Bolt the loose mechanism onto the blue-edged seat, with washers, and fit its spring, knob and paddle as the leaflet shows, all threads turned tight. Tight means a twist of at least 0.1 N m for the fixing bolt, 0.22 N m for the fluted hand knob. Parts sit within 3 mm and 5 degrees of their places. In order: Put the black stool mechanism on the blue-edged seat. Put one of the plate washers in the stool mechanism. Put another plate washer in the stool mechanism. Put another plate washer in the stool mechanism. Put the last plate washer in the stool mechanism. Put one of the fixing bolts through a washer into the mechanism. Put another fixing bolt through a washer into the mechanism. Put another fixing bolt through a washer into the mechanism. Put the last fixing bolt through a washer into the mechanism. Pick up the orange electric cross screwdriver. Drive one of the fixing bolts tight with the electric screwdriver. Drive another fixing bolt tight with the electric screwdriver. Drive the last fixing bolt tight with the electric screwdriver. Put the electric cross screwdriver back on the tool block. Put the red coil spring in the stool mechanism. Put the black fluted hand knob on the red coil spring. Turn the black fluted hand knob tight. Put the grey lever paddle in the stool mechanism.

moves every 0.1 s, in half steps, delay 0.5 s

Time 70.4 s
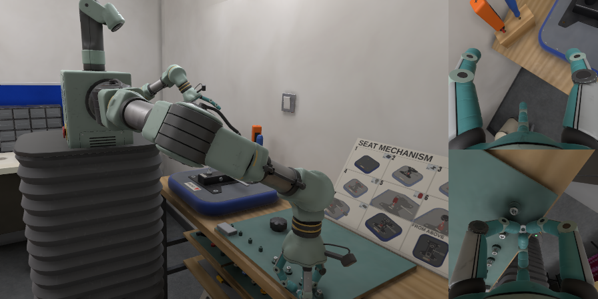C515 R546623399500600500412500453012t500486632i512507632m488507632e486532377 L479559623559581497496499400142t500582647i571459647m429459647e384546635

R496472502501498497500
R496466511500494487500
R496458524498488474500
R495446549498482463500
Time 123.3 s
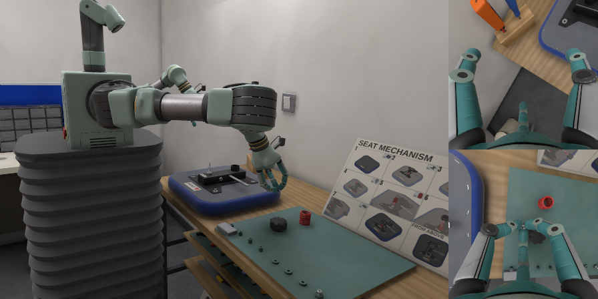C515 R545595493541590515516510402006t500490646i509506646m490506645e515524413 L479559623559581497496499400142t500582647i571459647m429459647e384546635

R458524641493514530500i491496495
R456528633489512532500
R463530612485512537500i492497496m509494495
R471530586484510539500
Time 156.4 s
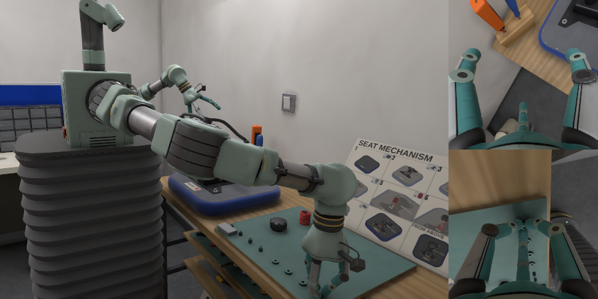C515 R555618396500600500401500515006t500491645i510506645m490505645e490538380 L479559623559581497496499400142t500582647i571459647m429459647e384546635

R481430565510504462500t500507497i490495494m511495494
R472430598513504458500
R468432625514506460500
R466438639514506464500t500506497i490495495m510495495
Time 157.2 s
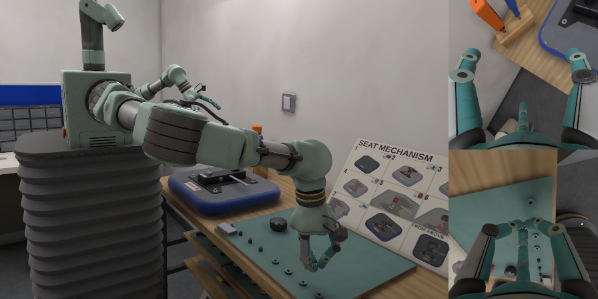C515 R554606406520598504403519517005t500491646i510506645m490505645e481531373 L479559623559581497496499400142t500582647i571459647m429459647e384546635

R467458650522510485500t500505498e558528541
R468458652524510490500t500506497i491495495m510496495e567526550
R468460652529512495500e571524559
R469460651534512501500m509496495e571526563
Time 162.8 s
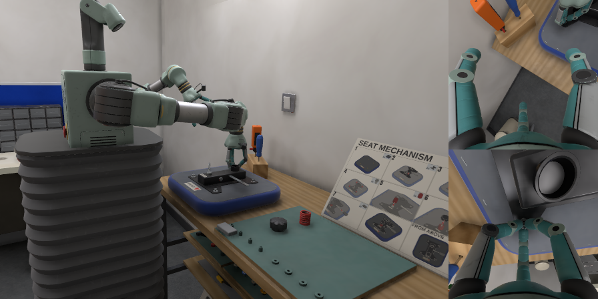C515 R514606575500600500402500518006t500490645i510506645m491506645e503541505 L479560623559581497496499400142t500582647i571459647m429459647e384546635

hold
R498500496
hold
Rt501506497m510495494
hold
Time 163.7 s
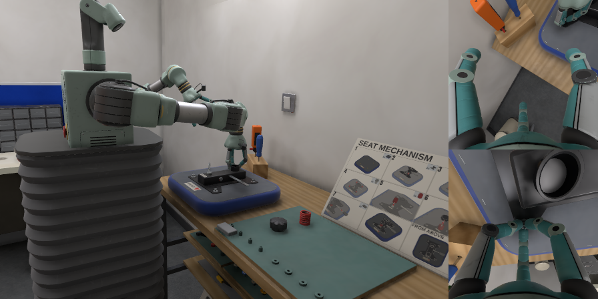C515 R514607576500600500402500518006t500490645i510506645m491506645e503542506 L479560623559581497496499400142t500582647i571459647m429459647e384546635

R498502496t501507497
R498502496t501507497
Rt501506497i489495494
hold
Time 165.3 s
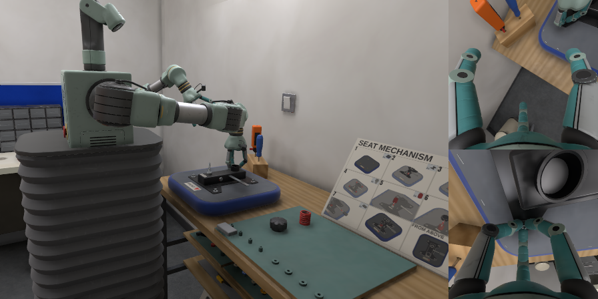C515 R514608576500600500402500518005t500490645i510506645m491505645e503542506 L479560623559581497496499400142t500582647i571459647m429459647e384546635

Rt500496500i503502500m497502500
Rt500493500i505503500m496503500
Ri503502501m496503501
hold
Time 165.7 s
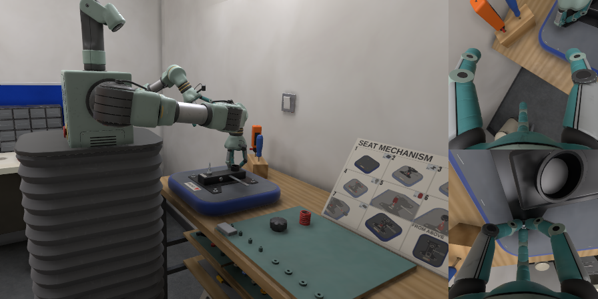C515 R514608576500600500402500518007t500489646i511506645m490506646e503542506 L479560623559581497496499400142t500582647i571459647m429459647e384546635

Rt500498501i501501501m497501501
hold
hold
R496474500503498496500t500491500i508504500m492505500
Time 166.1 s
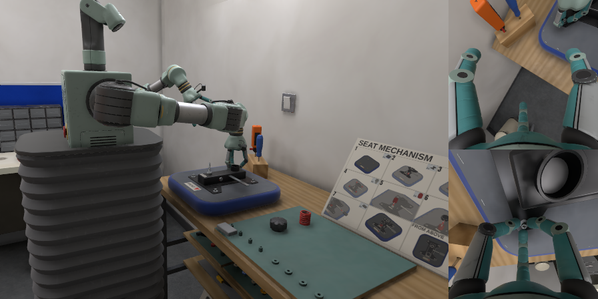C515 R514608576500600500402500518015t500485646i514508645m487507645e503542506 L479560623559581497496499400142t500582647i571459647m429459647e384546635

R493448504505494493500t500483499i515508500m485509500
R489422510514484487500t500476499i521512500m479513500
R487410515518474482500t500477500i522512500m479513500
R489410514521464479500t500484500i515509500m485509500
R495412507520460477500
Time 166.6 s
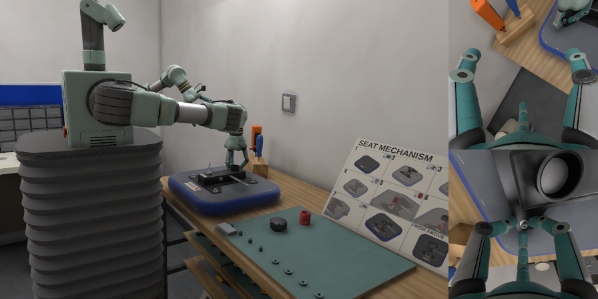C515 R514608576500600500402500518023t500480647i517510646m483509646e503542506 L479560623559581497496499400142t500582647i571459647m429459647e384546635

R504418498517458476500
R511422490515456477500
R518426482514456475500
R523428478514456475500
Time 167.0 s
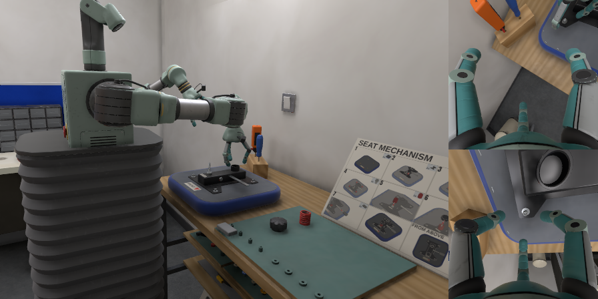C515 R513597578507600507401506510073t500455647i538522647m462522647e505537503 L479560623559581497496499400142t500582647i571459647m429459647e384546635

R525432474512456474500
R530436474512456474500
R531440473509456473500e523480451
R534444474506456472500
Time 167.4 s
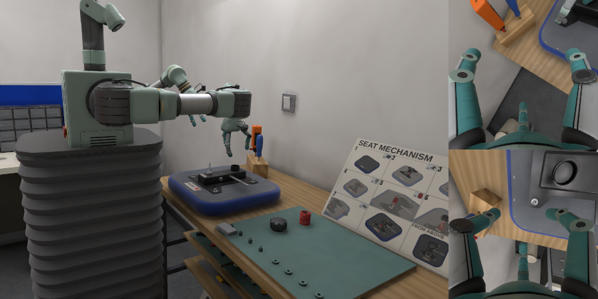C515 R514585579516597518402519489084t500449646i543525647m457525647e509530498 L479560623559581497496499400142t500582647i571459647m429459647e384546635

R537448475504456471500
R539452479502456472500
R539456481501456470500
R541460484499456471500
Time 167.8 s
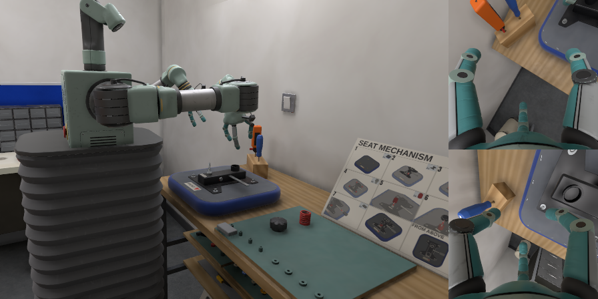C515 R518575576524593529411533469085t500449646i543525647m457525647e514524490 L479560623559581497496499400142t500582647i571459647m429459647e384546635

R542464486497456470500
R541468489495456471500
R543472492493456472500
R542476495490458471500
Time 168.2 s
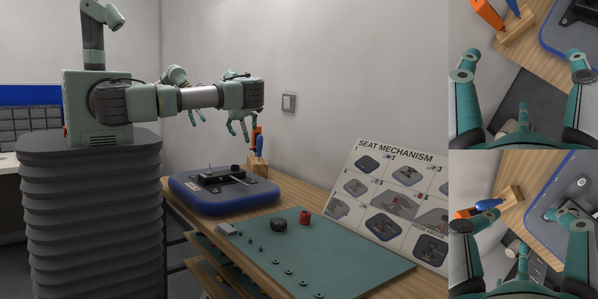C515 R524567573529588538426546450085t500449646i543525647m457525647e517521482 L479560623559581497496499400142t500582647i571459647m429459647e384546635

R541480498490458471500
R541482498488458470500
R539484498488460470500
R536486500487460469500
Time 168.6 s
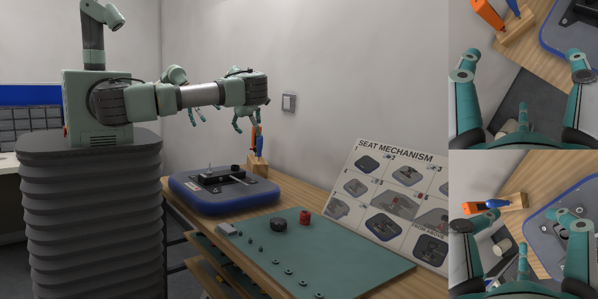C515 R531562572533584544448555435085t500449646i543525647m457525647e518518476 L479560623559581497496499400142t500582647i571459647m429459647e383546635

R531490500487462469500
R528492502486462467500
R523494502486462467500
R519496502485464465500
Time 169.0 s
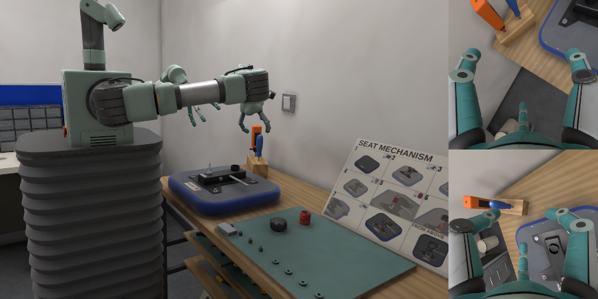C515 R538559572535581547473556422085t500449646i543525647m457525647e519515474 L479560623559581497496499400142t500582647i571459647m429459647e383546635

R513496500484466463500
R509498500485468465500
R504498498489476472500
hold
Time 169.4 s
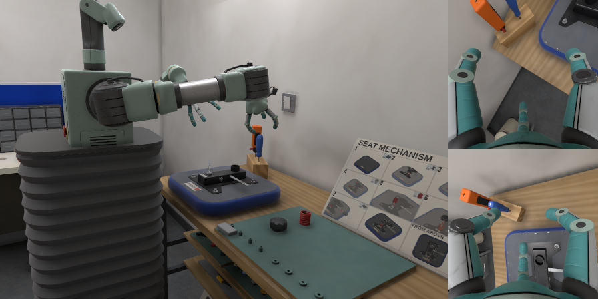C515 R543558572539579548498553415085t500449646i543525647m457525647e519514473 L479560623559581497496499400142t500582647i571459647m429459647e383546635

hold
hold
hold
B499502499
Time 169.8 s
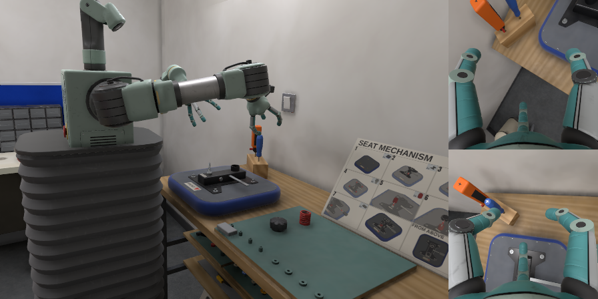C515 R545558573544575549523544413085t500449646i543525647m457525647e518512473 L479560623559581497496499400142t500582647i571459647m429459647e383546635

B497509495
B494520490
B490531484
B487540479
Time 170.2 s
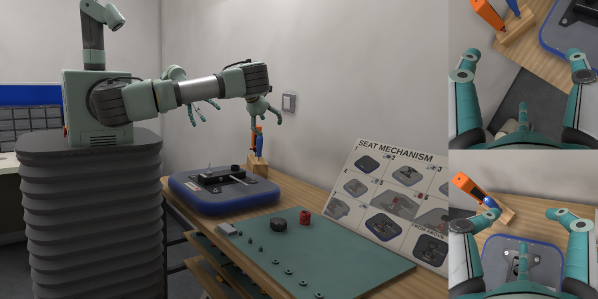C515 R546558573546574550529540413085t500449646i543525647m457525647e518511473 L479560623559581497496499400142t500582647i571459647m429459647e383546635

B485548475
B483555471
B481560468
B480563467
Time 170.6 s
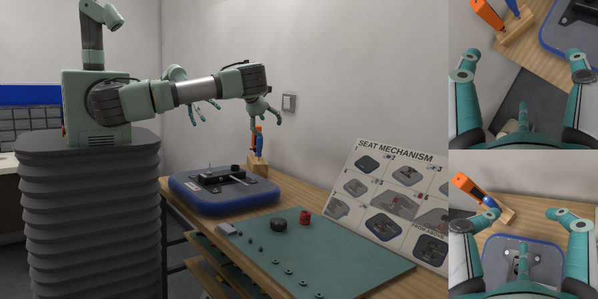C515 R544558573546574549527541413085t500449646i543525647m457525647e515511474 L479559624558581496494499400142t500582647i571459647m429459647e383546638

B480564467
B481563467
R499498498 B482561468
B483556471
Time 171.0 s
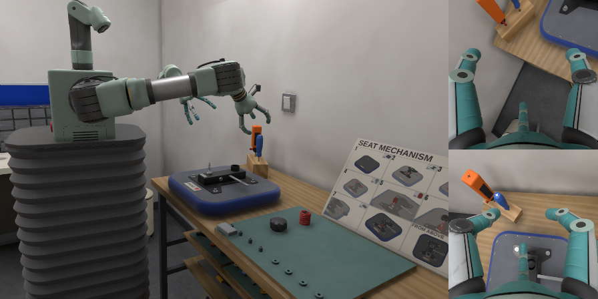C515 R534558578550573545521541411085t500449646i543525647m457525647e500511480 L472559634558581491487499401142t500582647i571459647m429459647e378546652

B484549474
B487540478
B490531483
B493521489
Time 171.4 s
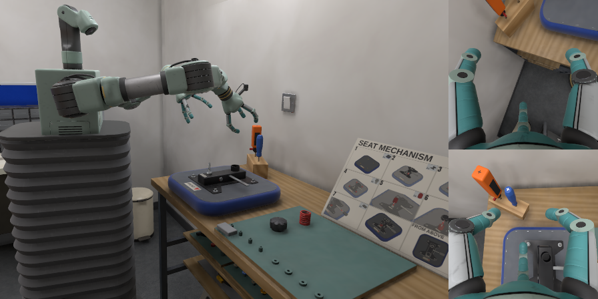C515 R522558584554574540513540409085t500449646i543525647m457525647e479511489 L466560646557581486478499403142t500582647i571459647m429459647e375546672

B496511495
B499506497
B500510495
B500519490
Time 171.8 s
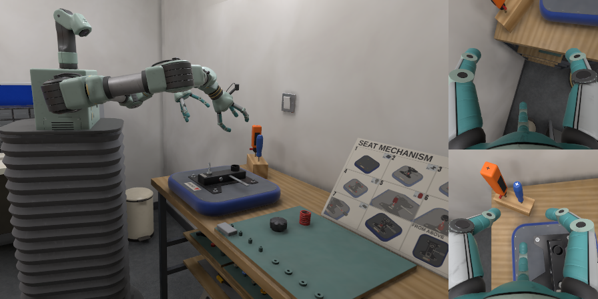C515 R514558589557574536506540409085t500449646i543525647m457525647e464511498 L462560655556581482471498404142t500582647i571459647m429459647e374546688

B499529486
B499538482
B499546478
B499553474
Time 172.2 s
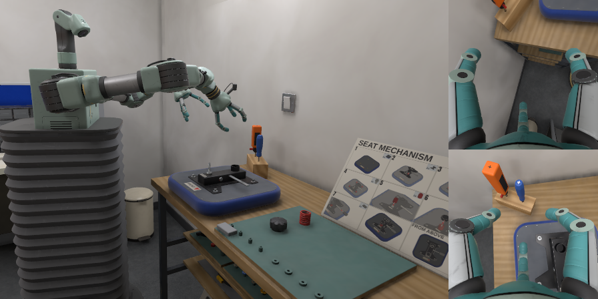C515 R513558590558574536505541409085t500449646i543525647m457525647e459511501 L462559656556581481469499405142t500582647i571459647m429459647e374546693

B499558471
B499561469
B499563469
B499564468
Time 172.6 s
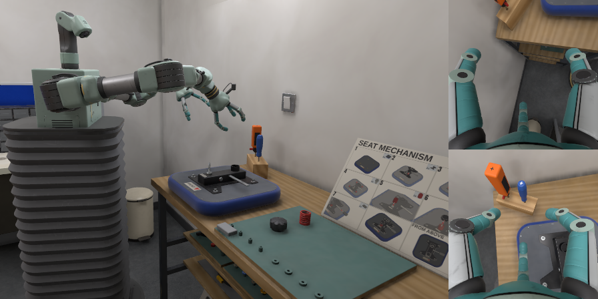C515 R511558595559573533501541409085t500449646i543525647m457525647e455511508 L463559663555581479465499406142t500582647i571459647m429459647e376546703

B499564468
B499562469
B499559472
B499554474
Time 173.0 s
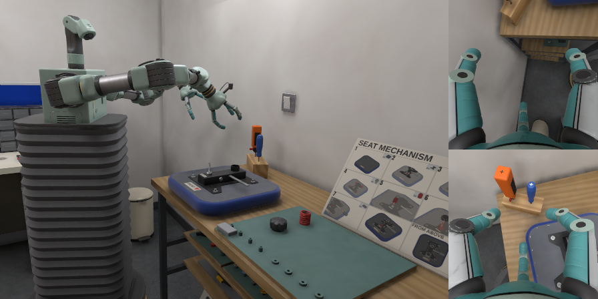C515 R509558605562574528493541409085t500449646i543525647m457525647e446511521 L467560677553581474458499409142t500582647i571459647m429459647e383546722

B499547477
B499540480
B499532484
B500523488
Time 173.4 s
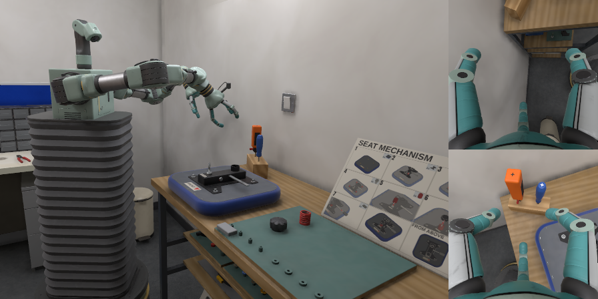C515 R507558616564574522485540410085t500449646i543525647m457525647e437511538 L472560692550581470450499413142t500582647i571459647m429459647e392546744

B500513493
hold
hold
hold
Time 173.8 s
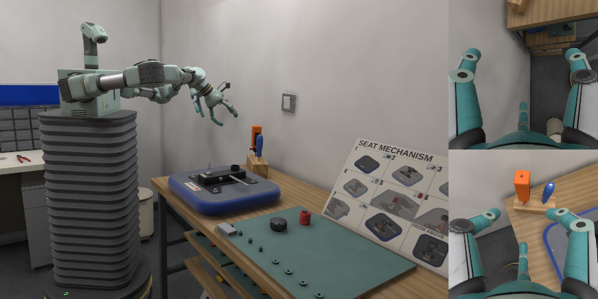C515 R507558624565574518479540411085t500449646i543525647m457525647e431511551 L476560702548581466445498417142t500582647i571459647m429459647e401546759

hold
hold
hold
hold
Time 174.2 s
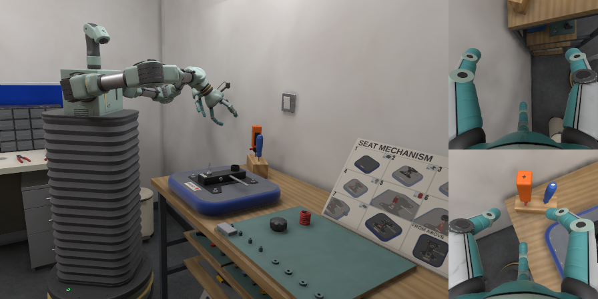C515 R507558626565574517478540411085t500449646i543525647m457525647e430511555 L478560704548581466443499418142t500582647i571459647m429459647e404546764

hold
hold
hold
hold
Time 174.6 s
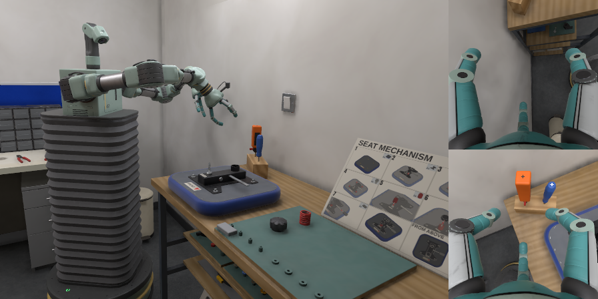C515 R507558625565574517478541411085t500449646i543525647m457525647e430511555 L477560703548581466443499418142t500582647i571459647m429459647e403546765

hold
R500500500490492494500
R503504501480486486500
R505510502472480478500
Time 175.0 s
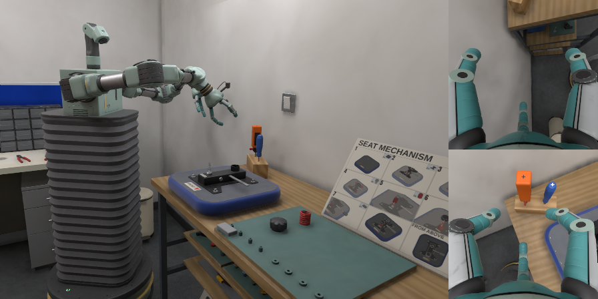C515 R507558625565574517478541411085t500449646i543525647m457525647e430511555 L477560703548581466443499418142t500582647i571459647m429459647e403546765

R511514504468478476500
R521522506465478475500
R530530507465478475500
R544540507463480474500
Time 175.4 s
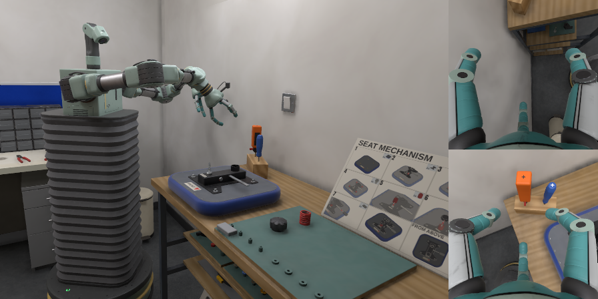C515 R507558625566573517480539410085t500449646i543525647m457525647e430511555 L477560704548581466443499418142t500582647i571459647m429459647e403546765

R555546507463482474500
R561548506466486477500
R558544505472490480500
R540530505482494486500
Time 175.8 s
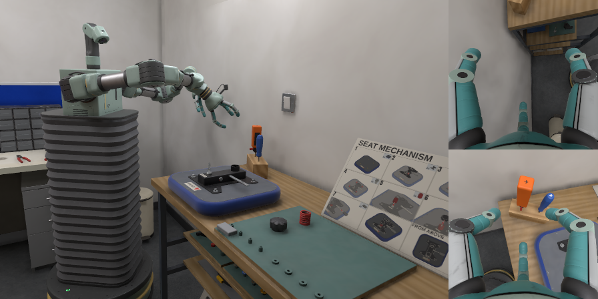C515 R510561626573567513494525403085t500449646i543525647m457525647e430511557 L477560703548581466443499418142t500582647i571459647m429459647e403546765

R521516501
R506504499
hold
hold
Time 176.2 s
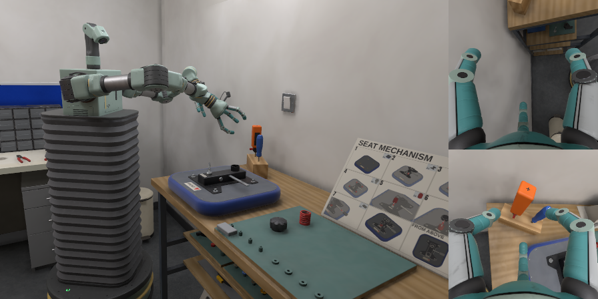C515 R518568627580559508505506400085t500449646i543525647m457525647e433515564 L477560704548581466443499418142t500582647i571459647m429459647e403546765

hold
R521512498500498500500
R545526500500496500500
R561536501
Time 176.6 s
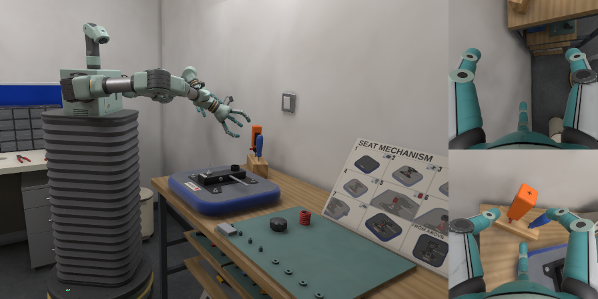C515 R523571628583556506507500400085t500449646i543525647m457525647e434518568 L477560703548581466443499418142t500582647i571459647m429459647e403546765

R563538502500496500500
R556534501
R550532502
R543530501
